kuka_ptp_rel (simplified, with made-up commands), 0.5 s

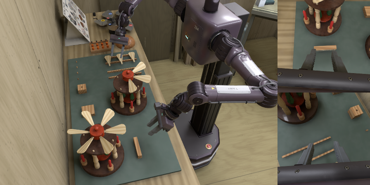R joints 116 74 -123 116 -46 8 -112, 506 -230 166, 37 43 -82, 88 -45 16, 48. L joints 105 90 -103 113 -54 -4 -83, 529 379 197, 59 -16 -79, -26 -96 0, 37. Torso joints 772. Base. Camera 810 979 1127, -24 -65 -72, -94 35 0

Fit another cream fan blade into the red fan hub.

R: PTP_REL {A1 -9.91, A2 -5.58, A3 -4.87, A4 -27.77, A5 4.01, A6 27.51, A7 -25.49}
L: PTP_REL {A1 0.01, A2 0.05, A3 0.01, A4 0.05, A5 -0.02, A6 0.00, A7 -0.01}
